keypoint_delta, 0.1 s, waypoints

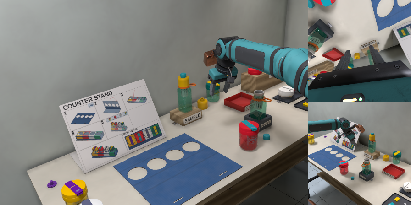R 232 503 1183, -12 93 35, -95 0 -32, 57. Camera 1534, -4 41 91, 100 10 0

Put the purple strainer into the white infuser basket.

R452512485491501503494500494
